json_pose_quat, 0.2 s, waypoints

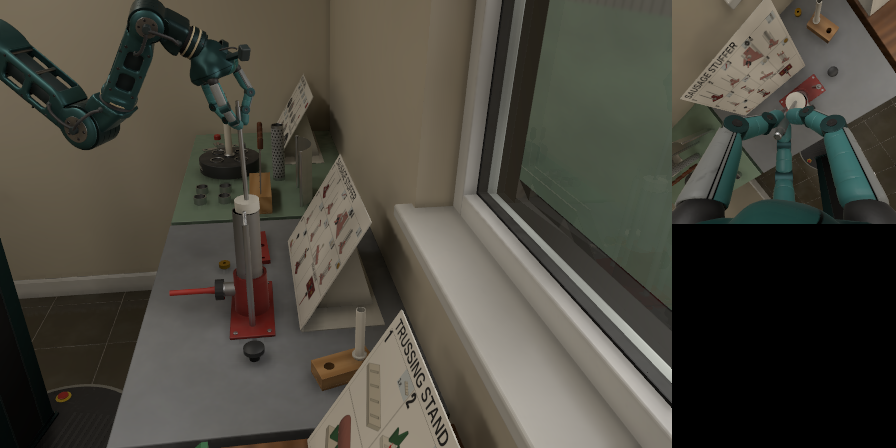R 644 -37 455, 37 3 -93, -77 -55 -32, 4, tips 0 -9 151, 10 6 151, -9 5 152. Base. Camera 934 -1087 766, -8 89 -45, 100 9 1
{"arm": {"position": [0.644, -0.037, 0.455], "rotation": [0.100, -0.865, 0.465, -0.158], "gripper": 0.004, "thumb": [0.000, -0.009, 0.151], "index": [0.010, 0.006, 0.151], "middle": [-0.009, 0.005, 0.152]}, "base": [0.000, 0.000, 0.000]}

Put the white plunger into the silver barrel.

{"arm": {"position": [0.644, -0.037, 0.446], "rotation": [0.095, -0.867, 0.465, -0.154], "gripper": 0.019, "thumb": [0.000, 0.011, 0.138], "index": [-0.019, -0.009, 0.127], "middle": [0.020, -0.008, 0.130]}}
